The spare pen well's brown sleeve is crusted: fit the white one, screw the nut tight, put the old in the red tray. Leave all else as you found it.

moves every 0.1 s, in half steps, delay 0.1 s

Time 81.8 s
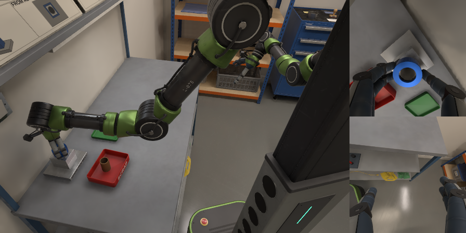C541 R597669542447579530515474595126t500425646i512574647m488574647e640620456 L392674397501600499451501587047t500533644i512469646m488469646e487619381

L500496498504638500500t500473492i500522494m500521495
L500496498504638500500
L500496498502630498500t500480495i500516497m500516497
L500496500502594498500t500493499i500506499m500505499
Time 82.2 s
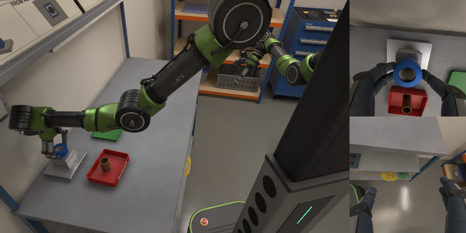C541 R597669542447579530515474595126t500425646i512574647m488574647e640620456 L392674397500600499528501596047t500533644i512469646m488469646e473608380

L502496500502542498500t500501500i500499500m500499500
L502496500502472500500t500502500i500498500m500498500
L502496498500418500500t500502500i500497500m500497500
L504496498500382500500
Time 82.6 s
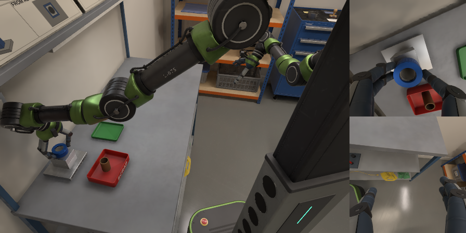C541 R597669542447579530515474595126t500425646i512574647m488574647e640620456 L392674397500600500559500581052t500536645i512467646m488467646e467601381

L506496498500368500500
L506498498502364500500
L504498498502364500500t500499500i500498500m500498500
L504498500502366500500
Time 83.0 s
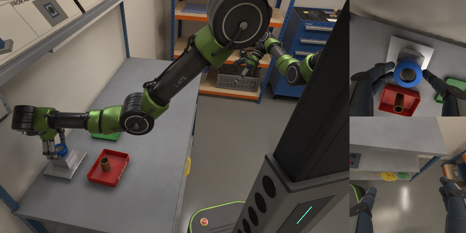C541 R597669542447579530515474595126t500425646i512574647m488574647e640620456 L392674397500600499491501600055t500537645i512465646m488466646e480614380

L502498500500366502500
L504498500500366502500
L502498500500372502500t500496500i500504500m500504500
L502496500500408502500t500499500i500505500m500505500
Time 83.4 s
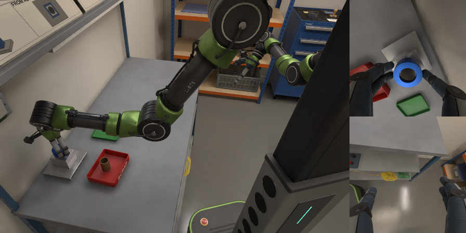C541 R597669542447579530515474595126t500425646i512574647m488574647e640620456 L392674397501600500423501564056t500537645i512464646m488464646e492622382

L502498500500450502500t500501500
L502498500i500505500m500505500
Lt500489499i500508499m500508499
L502498500t500477494i500516496m500516496
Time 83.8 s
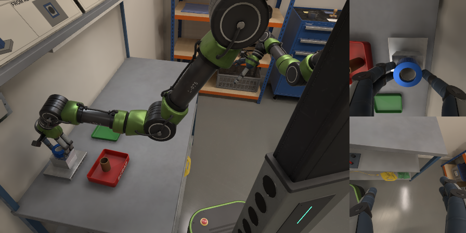C541 R597669542447579530515474595126t500425646i512574647m488574647e640620456 L392674397500600501404500528052t500537645i512468647m488468646e495624384

Lt500469490i500523493m500523493
Lt500471490
Lt500472491i500524493m500524493
L504498500500524500500t500473492i500523494m500523494
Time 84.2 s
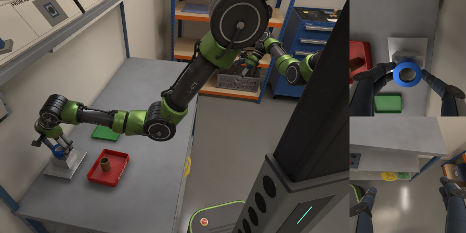C541 R597669542447579530515474595126t500425646i512574647m488574647e640620456 L392674397500600500404500528047t500533644i512469646m488469646e495624384

L504498498500566500500t500474492
L504498498500606500500i500522494m500522494
L504498498500628500500
L502498498502636500500i500521494
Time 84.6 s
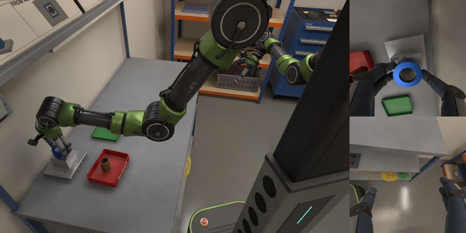C541 R597669542447579530515474595126t500425646i512574647m488574647e640620456 L392674397501600500416501554047t500533644i512469646m488469646e493622383

L502498498502638500500t500474492m500521494
L502498498502638500500
L502498498502638500500
L502498498502638500500
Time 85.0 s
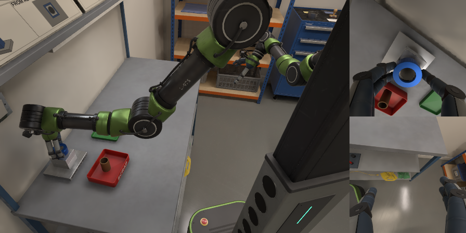C541 R597669542447579530515474595126t500425646i512574647m488574647e640620456 L392674397500600499479501598047t500533644i512469646m488469646e482616380

L502498498502638498500
L502496498502614498500t500487497i500511498m500511498
L502496498502570498500t500499500i500500501m500500501
L502496498502506498500t500501500i500498500m500498500
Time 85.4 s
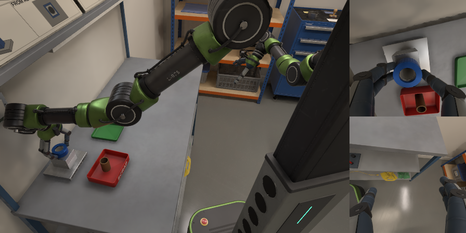C541 R597669542447579530515474595126t500425646i512574647m488574647e640620456 L392674397500600500554501584047t500534644i512469646m488469646e468602381

L502498498500442500500t500502500i500497500m500497500
L504498498500396500500
L504498498500372500500
L506496498500366500500m500499500
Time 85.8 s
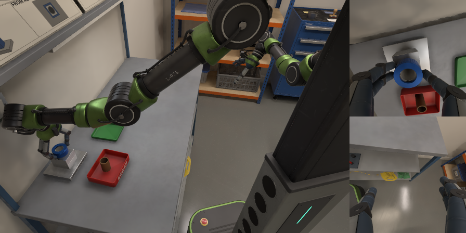C541 R597669542447579530515474595126t500425646i512574647m488574647e640620456 L392675397500600500539500592053t500537645i512466647m488466647e471605380

L504498498500364500500
L504498500500364500500
L504498500500364502500
L504498500500366502500
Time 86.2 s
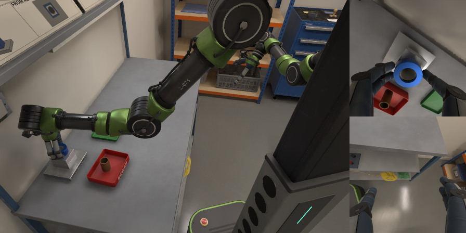C541 R597669542447579530515474595126t500425646i512574647m488574647e640620456 L392674396501600499462501593054t500537645i512466647m488466647e485617381

L504498500500366502500
L502496500500390502500t500500501i500505500m500505500
L502496500500430504500
L502498500500492502500t500500501i500505500m500505500
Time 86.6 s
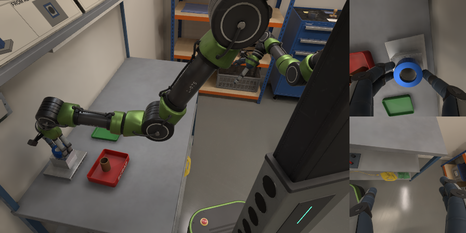C541 R597669542447579530515474595126t500425646i512574647m488574647e640620456 L392674397501600500409501540053t500537645i512466647m488466647e494623384

L502500500500556500500t500496500i500502500m500502500
L502500500500604500500t500486497i500509498m500509498
L500498498500630500500t500475493i500518495m500518495
L500498498502636502500t500470490i500523493m500522493
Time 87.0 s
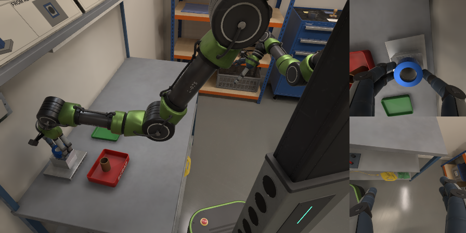C541 R597669542447579530515474595126t500425646i512574647m488574647e640620456 L393674397501600500416501554049t500535645i512469647m488469647e493622383

L500496498502638500500t500473492i500522494m500521494
L502496498504638500500t500473492i500523494m500522494
L500496498502638500500t500474492i500522494
L500496500504638500500m500521494
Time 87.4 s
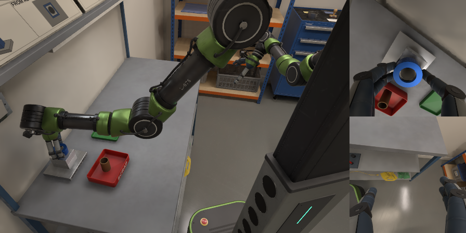C541 R597669542447579530515474595126t500425646i512574647m488574647e640620456 L392675397500600499479501598046t500533644i512470646m488470646e482616380

L500496500502638498500t500475493m500521495
L502496500502614498500t500487497i500511498m500511498
L502496500502570498500t500499500i500500501m500501500
L502496500502506498500t500501500i500498500m500499500
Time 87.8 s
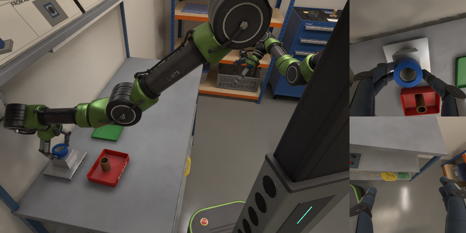C541 R597669542447579530515474595126t500425646i512574647m488574647e640620456 L392675397499600499553501585047t500534645i512470646m488470646e468602381

L502496500502442498500t500502500i500497500m500497500
L504496498500396500500t500502500m500497500
L506496498500374500500i500498500
L506496498500366500500
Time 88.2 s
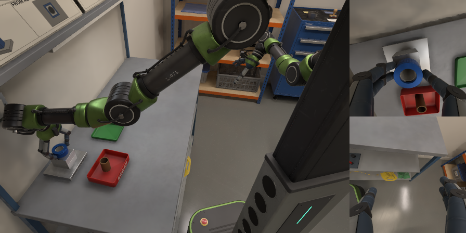C541 R597669542447579530515474595126t500425646i512574647m488574647e640620456 L392675397500600499539500592053t500537645i512467647m488467646e471605381

L504498500502366500500t500499500i500497500m500498500
L504498500502364502500
L504498500500366502500m500498500
L504498500500366502500t500500501
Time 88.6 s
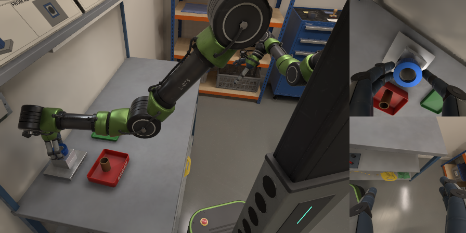C541 R597669542447579530515474595126t500425646i512574647m488574647e640620456 L392674397501600500462501593055t500537645i512465647m488465646e485617381

L504498500500366502500
L502498500500388502500t500495500i500505500m500505500
L502498500500430502500t500495500
L500498498500468502500t500500499i500505500
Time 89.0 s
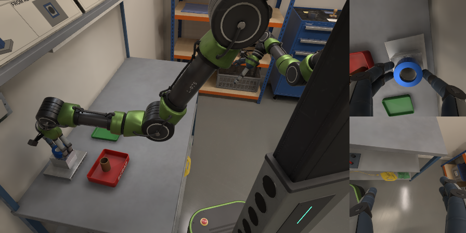C541 R597669542447579530515474595126t500425646i512574647m488574647e640620456 L392674397501600500409501540054t500537646i512465647m488465646e494623384

Lt500499500i500501500m500500501
L502498498t500488498i500508499m500508499
Lt500476494i500517496m500517496
Lt500469489i500524493m500524493
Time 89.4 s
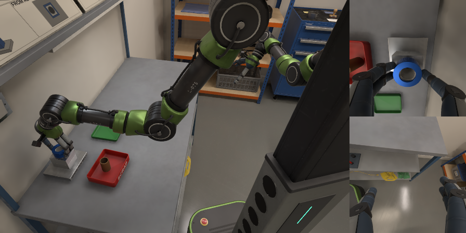C541 R597669542447579530515474595126t500425646i512574647m488574647e640620456 L392674397500600501404500527050t500534645i512468647m488467647e495624384

Lt500472490i500523493
Lt500473491i500523494m500523494
Lt500475492i500522494m500522494
Li500521495m500521495
L506496498t500476493m500520495
Li500520495
Lt500477493
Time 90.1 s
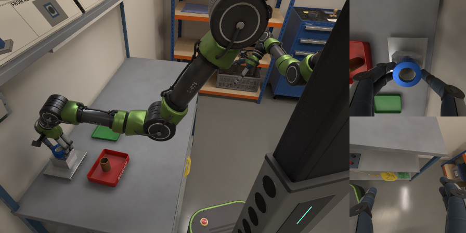C541 R597669542447579530515474595126t500425646i512574647m488574647e640620456 L392674397500600500404500527047t500532645i512468646m488468646e495624384

Lm500519495
hold
hold
L506498500500544500500
L506498498500590500500
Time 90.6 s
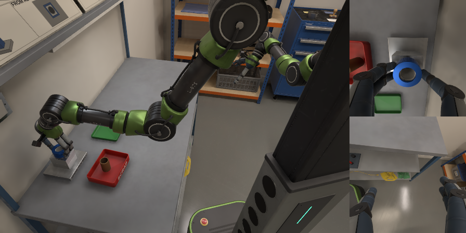C541 R597669542447579530515474595126t500425646i512574647m488574647e640620456 L392674397500600500404500528047t500533645i512469646m488469646e495624384

L506498498500626500500
L504498498502636500500
L504498498502638500500
L504498498502638500500
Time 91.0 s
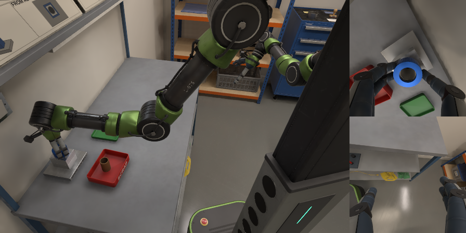C541 R597669542447579530515474595126t500425646i512574647m488574647e640620456 L392675397501600499443501582047t500533645i512470646m488469646e490621382

L504498500502638500500
L504498500502638500500
L504496498502638498500
L504496498502630498500t500481495i500514497m500514497
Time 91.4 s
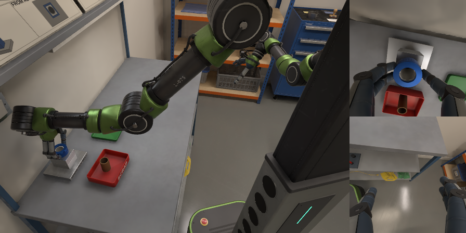C541 R597669542447579530515474595126t500425646i512574647m488574647e640620456 L392675397499600499519501598047t500533645i512469646m488469646e477612380

L504496500502590498500t500493499i500505499m500505499
L504496500500540498500t500501500i500499500m500499500
L504496498500470500500t500502500i500498500m500498500
L504496498500416500500t500503500i500497500m500497500
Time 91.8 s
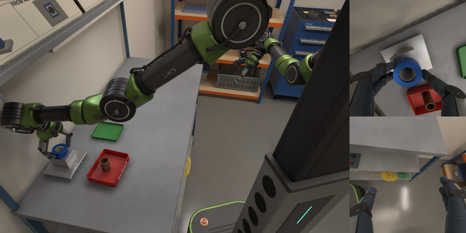C541 R597669542447579530515474595126t500425646i512574647m488574647e640620456 L392675397500600500562500578050t500535645i512468647m488467646e466600381

L504498498500380500500i500498500m500498500
L504496500500368500500
L502498500500366500500
L502498500502364502500i500498500m500499500
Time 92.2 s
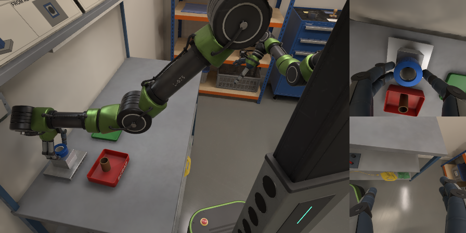C541 R597669542447579530515474595126t500425646i512574647m488574647e640620456 L393675397501600499501501600054t500537645i512466646m488465646e476611380

L502498500502364502500
L504498500500364502500m500499500
L504496500500366502500
L502496500500372502500t500500501i500504500m500504500
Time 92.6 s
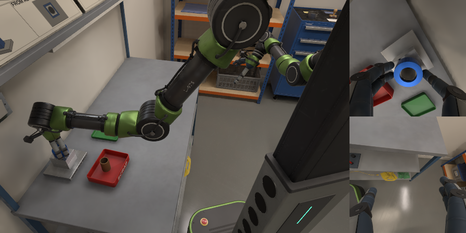C541 R597669542447579530515474595126t500425646i512574647m488574647e640620456 L393675397502600500429501571056t500537645i512464646m488465646e489620381

L502496500500408504500i500505500
L500498500500458502500i500505500m500505500
L502500500500528500500i500505500m500505500
L502500498500584500500t500489498i500507499m500507499
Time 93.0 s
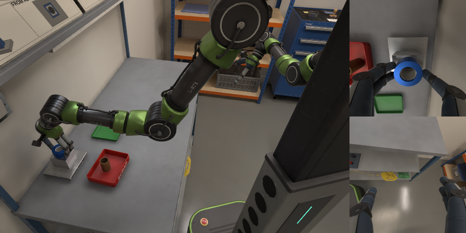C541 R597669542447579530515474595126t500425646i512574647m488574647e640620456 L393674397500600501405500530052t500537646i512468647m488468646e495624384

L502498498500620500500t500477494i500516496m500515496
L500498498500634502500t500469489i500522493m500522493
L500496498502638502500t500471490m500521494
L502496498504638500500t500471491i500523493m500522494
